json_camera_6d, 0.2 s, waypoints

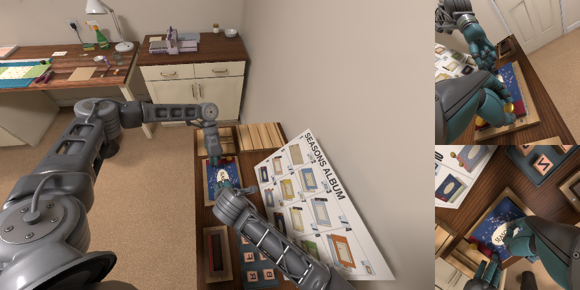R 13 121 658, -22 -61 76, 7 76 64, 0, tips 33 78 94, 29 110 121, 5 40 64, -10 37 58. L -26 65 758, 0 58 82, -29 -78 55, 19, tips 14 -30 125, 24 -64 126, 7 -64 126, -10 -40 65. Base. Head 48 55. Camera 686, 0 -58 -82
{"right": {"position": [0.013, 0.121, 0.658], "rotation": [0.972, -0.198, 0.124, 0.074, 0.764, 0.641], "gripper": 0.000, "thumb": [0.033, 0.078, 0.094], "index": [0.029, 0.110, 0.121], "middle": [0.005, 0.040, 0.064], "ring": [-0.010, 0.037, 0.058]}, "left": {"position": [-0.026, 0.065, 0.758], "rotation": [-0.957, 0.235, -0.171, -0.290, -0.783, 0.550], "gripper": 0.019, "thumb": [0.014, -0.030, 0.125], "index": [0.024, -0.064, 0.126], "middle": [0.007, -0.064, 0.126], "ring": [-0.010, -0.040, 0.065]}, "base": [0.000, 0.000, 0.000], "head": [0.832, 0.953]}

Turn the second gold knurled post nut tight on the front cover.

{"right": {"position": [0.013, 0.125, 0.661], "rotation": [0.973, -0.193, 0.127, 0.069, 0.766, 0.639], "gripper": 0.000, "thumb": [0.033, 0.078, 0.094], "index": [0.030, 0.124, 0.115], "middle": [0.005, 0.041, 0.064], "ring": [-0.010, 0.038, 0.059]}, "left": {"position": [-0.026, 0.064, 0.759], "rotation": [-0.993, 0.099, -0.069, -0.121, -0.812, 0.571], "gripper": 0.004, "thumb": [0.016, -0.040, 0.121], "index": [0.023, -0.059, 0.124], "middle": [0.006, -0.058, 0.123], "ring": [-0.010, -0.040, 0.064]}, "base": [0.000, 0.000, 0.000], "head": [0.831, 0.953]}
